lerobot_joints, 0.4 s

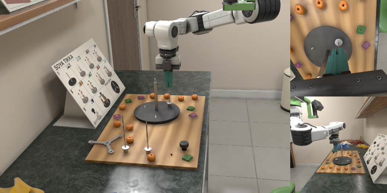R joints 56 71 -91 122 -106 99 156, 672 35 955, 0 0 -100, -100 3 0, 3. Torso joints 457. Base. Camera 475 1346 1494, 20 -89 -41, -98 -20 -6
{"j1.pos": 56.3, "j2.pos": 71.4, "j3.pos": -90.9, "j4.pos": 121.8, "j5.pos": -106.5, "j6.pos": 99.2, "j7.pos": 156.0, "grip.pos": 4, "t1.pos": 456.6, "forward.pos": 0.0, "left.pos": 0.0, "turn_left.pos": 0.0}

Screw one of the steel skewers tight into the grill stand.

{"j1.pos": 56.4, "j2.pos": 67.9, "j3.pos": -88.3, "j4.pos": 121.9, "j5.pos": -108.2, "j6.pos": 103.2, "j7.pos": 172.4, "grip.pos": 20, "t1.pos": 456.9, "forward.pos": 0.1, "left.pos": 0.0, "turn_left.pos": 0.0}
